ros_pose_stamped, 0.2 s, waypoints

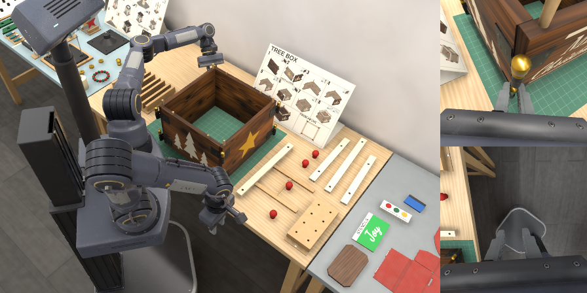R 302 -273 234, 0 0 -100, -75 -67 0, 30. L 449 507 118, 5 -65 -76, -100 -8 0, 13. Base. Camera 182 -854 1313, 14 63 -77, 98 -20 1
right_pose: {position: {x: 0.3024, y: -0.2730, z: 0.2339}, orientation: {x: -0.913, y: 0.409, z: 0.001, w: 0.000}}
right_gripper: {position: 0.0297}
left_pose: {position: {x: 0.4485, y: 0.5068, z: 0.1182}, orientation: {x: 0.689, y: -0.636, z: 0.255, w: 0.237}}
left_gripper: {position: 0.0127}
base: {forward: 0.0000, left: 0.0000, turn_left: 0.000}

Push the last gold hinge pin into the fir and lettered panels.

right_pose: {position: {x: 0.3027, y: -0.2732, z: 0.2338}, orientation: {x: -0.913, y: 0.409, z: 0.001, w: 0.001}}
left_pose: {position: {x: 0.4483, y: 0.5069, z: 0.1127}, orientation: {x: 0.689, y: -0.636, z: 0.254, w: 0.237}}
left_gripper: {position: 0.0000}
